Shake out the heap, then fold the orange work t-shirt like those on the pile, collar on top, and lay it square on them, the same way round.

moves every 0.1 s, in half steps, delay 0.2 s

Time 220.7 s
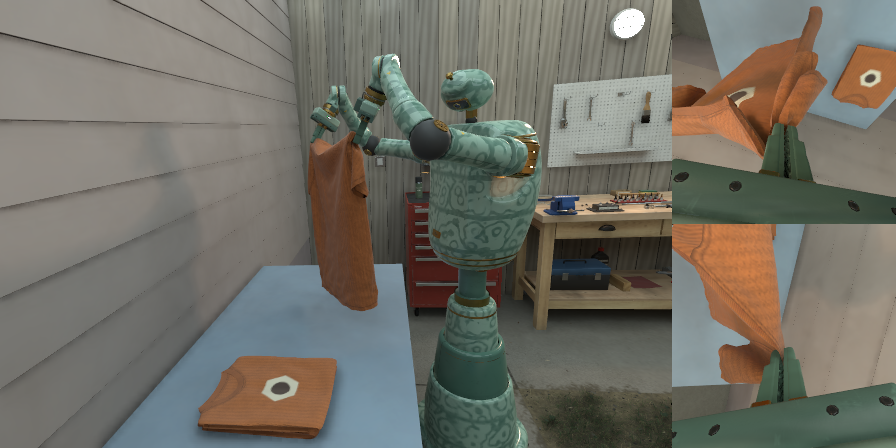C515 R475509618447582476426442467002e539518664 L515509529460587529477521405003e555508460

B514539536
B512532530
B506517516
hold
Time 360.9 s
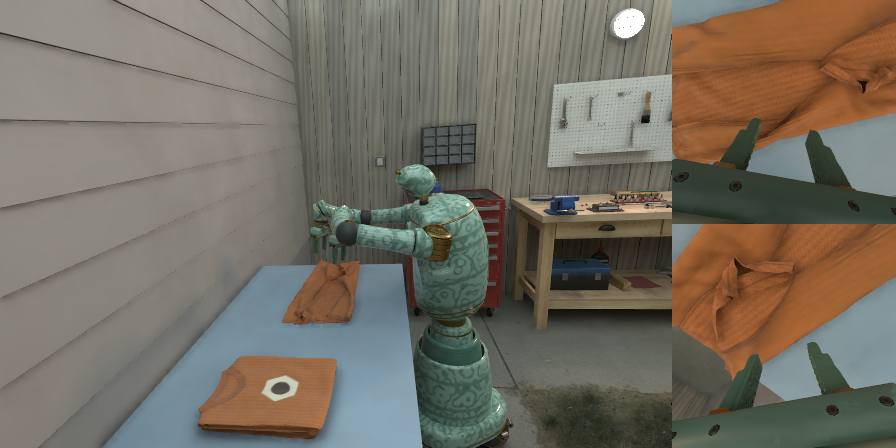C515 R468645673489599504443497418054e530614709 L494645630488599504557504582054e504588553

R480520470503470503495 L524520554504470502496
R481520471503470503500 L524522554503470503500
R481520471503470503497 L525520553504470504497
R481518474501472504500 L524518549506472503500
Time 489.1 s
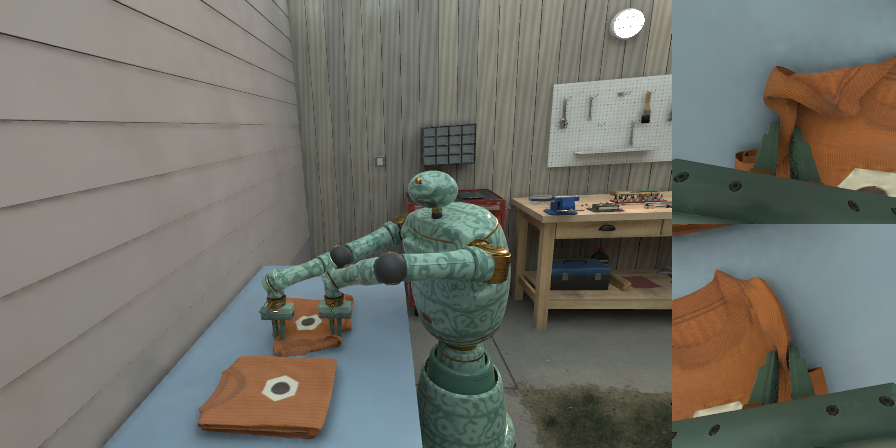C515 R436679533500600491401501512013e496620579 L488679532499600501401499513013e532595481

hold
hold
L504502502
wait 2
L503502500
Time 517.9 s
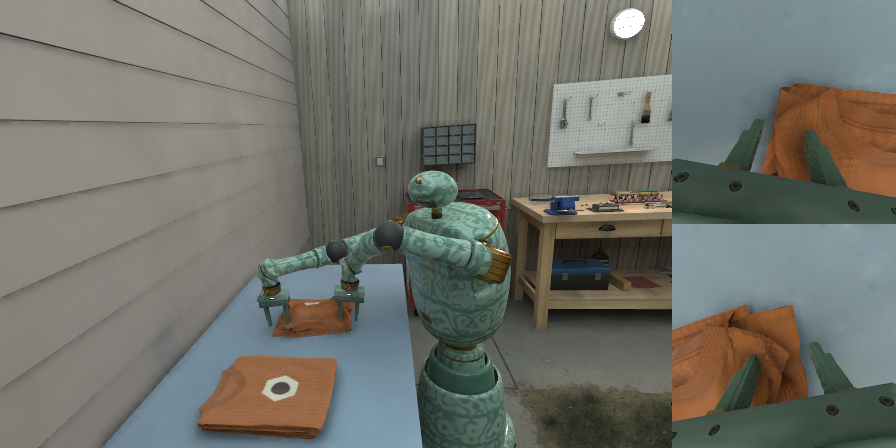C515 R433675552510599495401510505058e491617589 L500674552490600501401490505048e534577500

L501504499
R500500497499500501500 Le501494504
hold
hold
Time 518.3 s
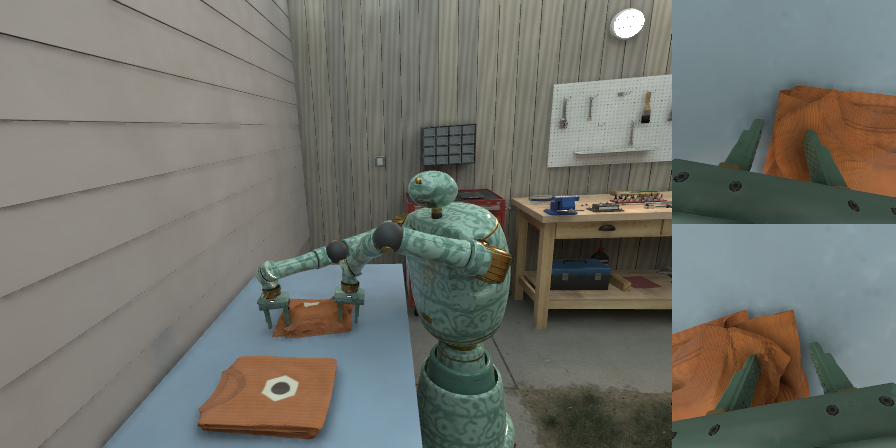C515 R433676550510599495401510505058e492617587 L499676552490599501401490506048e534578500

hold
hold
L501500501
R503502500 L501502501
R503504500 L500504500
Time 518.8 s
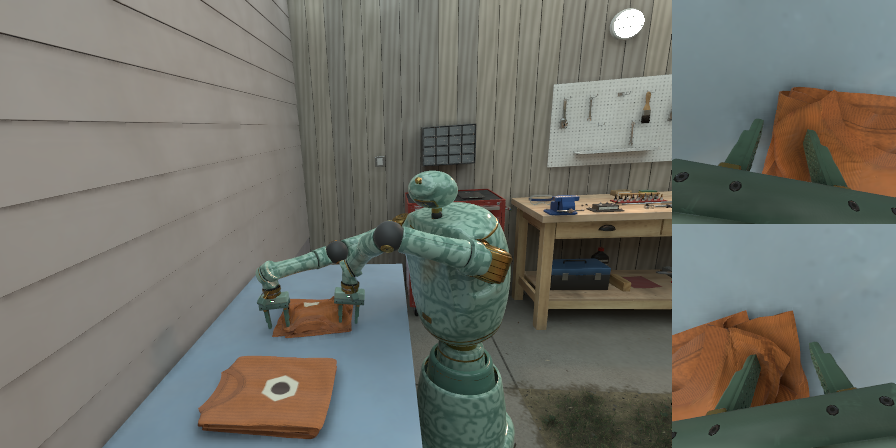C515 R433676550510599495401510505058e492617587 L499676552490599501401490506048e534577501

R500506500 L500504500
R500508500 L501506499
R501506499 L501506499
R503506500 L501506501
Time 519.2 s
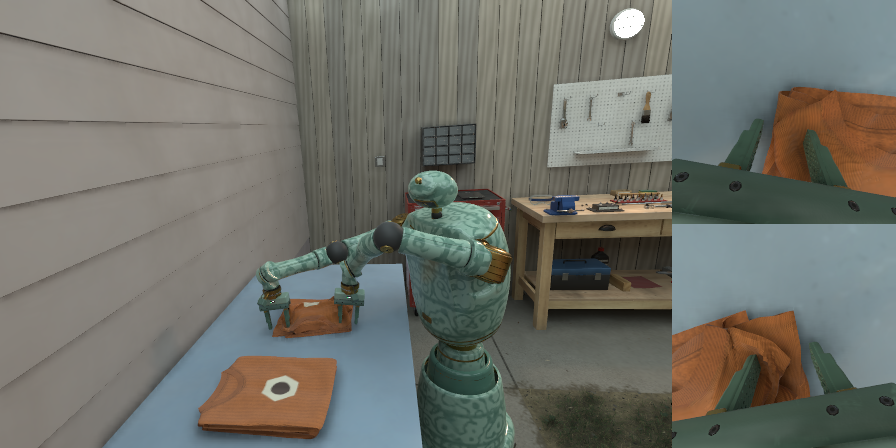C515 R433677550510599495401510505058e492618587 L499677552490599501401490506048e534578501

L501504501
R500504500 L500504500
hold
hold
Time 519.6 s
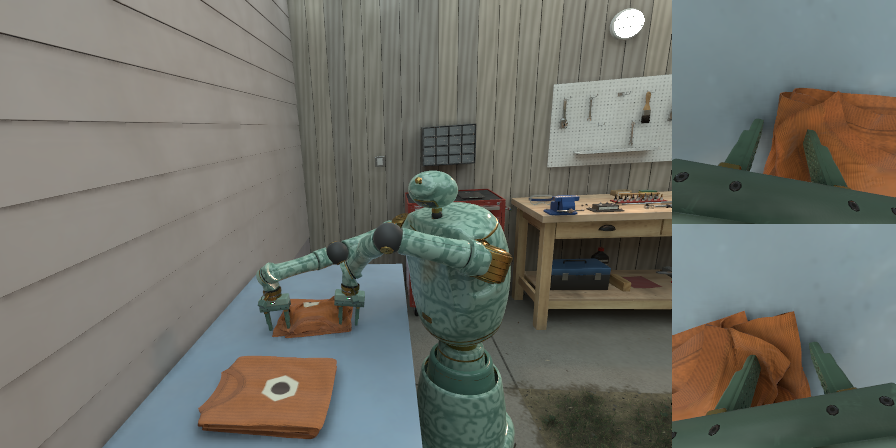C515 R434678550510599495401510505058e492618587 L499678552490599501401489506048e534579501

hold
L500500500
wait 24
R500504500 L500502500
hold
R500506500 L500502500
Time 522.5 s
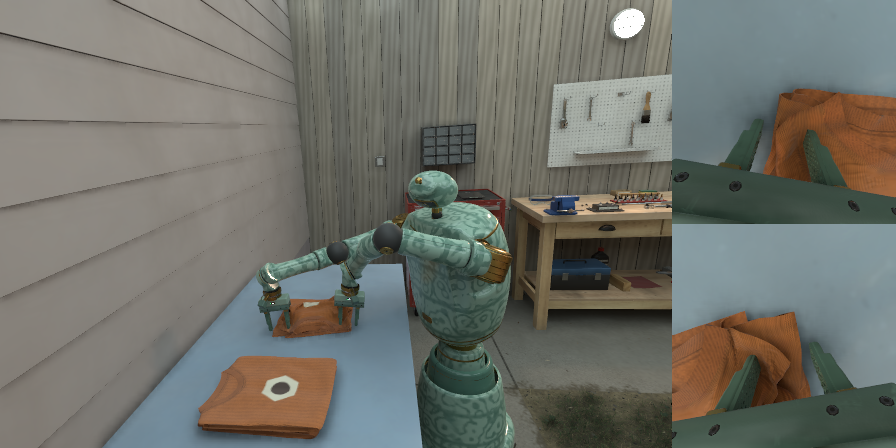C515 R434678550510599495401510505058e492618586 L499679552489599501401489506048e534579501

R500506500500500500494 L500502500500500500496
L500504500
R501506499500500500495 L499504501500500500492
R503506500
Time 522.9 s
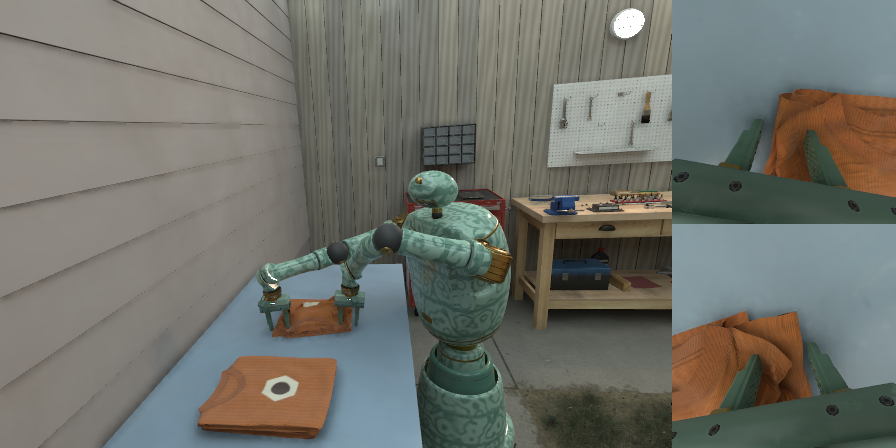C515 R434679550510599495401511505053e493617585 L499679552489599501401489506044e534579501

R503506500500500503493 L499504501501500499495
L497504500
R503506500500502500495 L497504500500500500496
hold
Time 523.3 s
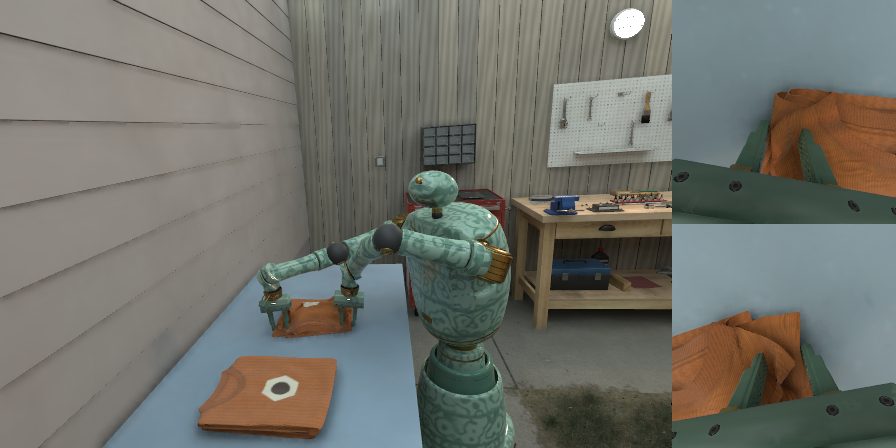C515 R435679550510599495401510505041e492619587 L499679552489599501401489506036e533580501

R501506501499500501495 L500504500499500499495
R503506500 L499506501
R503508500501500501494 L499506501500500497496
R503508500
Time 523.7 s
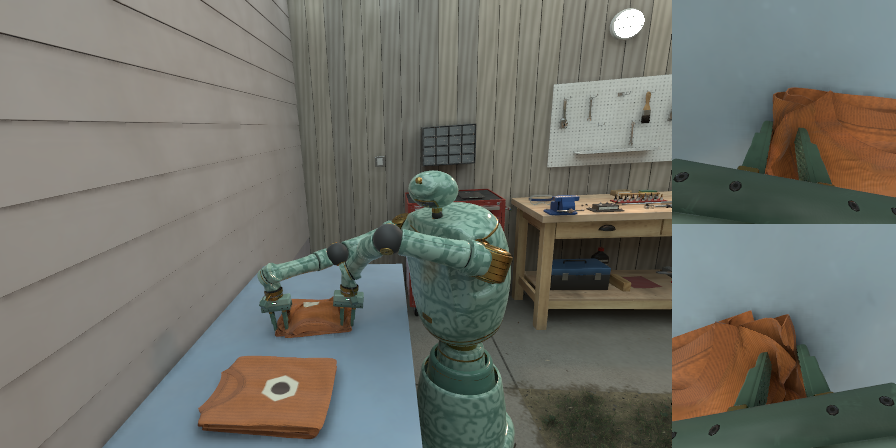C515 R435678550510599494401510505032e492620589 L498679552489599501401488506027e533580501

R503506500500500500494 L500506500501502499495
R503508500
R503508500500500500494 L500506500499500499495
hold
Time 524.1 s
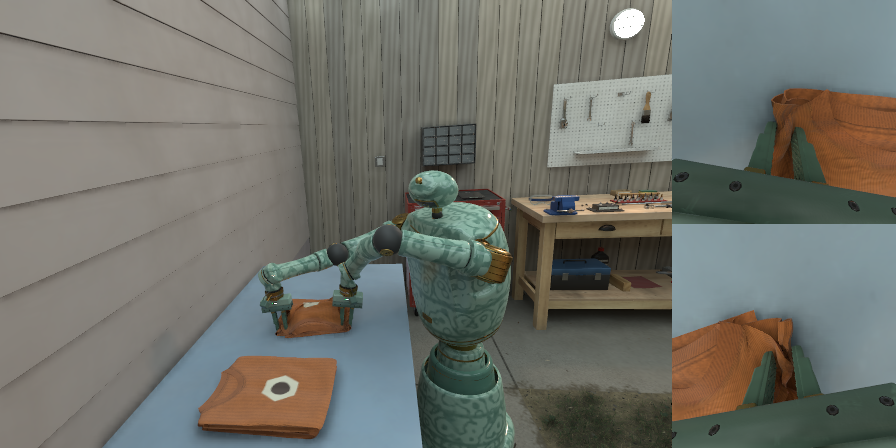C515 R436678550510599495401510505021e492621590 L497679552489599502401488506020e533580501

R503508503500500500492 L500506500500500497492
R501506501500500500492 L500506500500500497492
L501506499
hold
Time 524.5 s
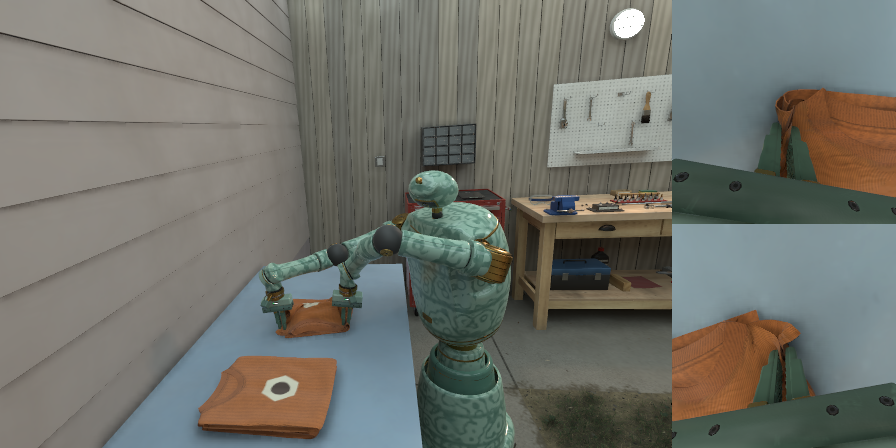C515 R436678550510599495401511505006e492622591 L497679552489599502401489506008e533581501

hold
L501504499
hold
L501506499
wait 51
R500500503501502501500 L501498499
R501492501 L501490499
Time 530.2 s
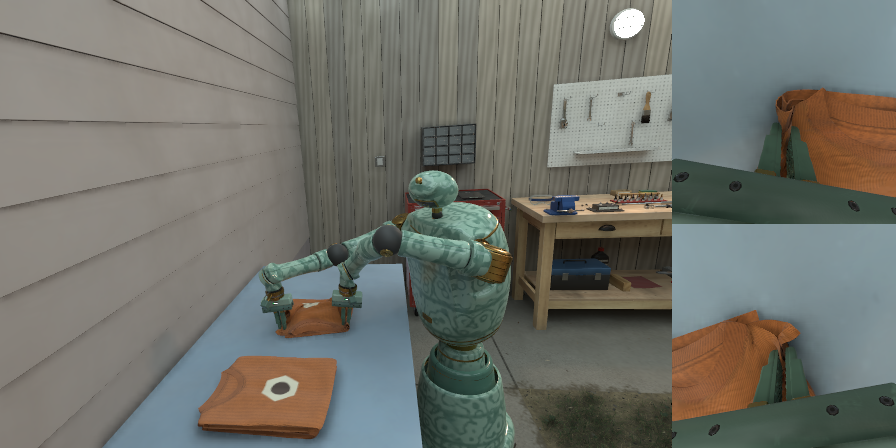C515 R436678550511599495401511505006e492622591 L497679552489599502401489506008e533581501

R501480501501500504500 L501480501500500497500
R501468501501500504500 L501468501
R503460503503500503500 L501458501499500496500
R503454503503500503500 L501454501
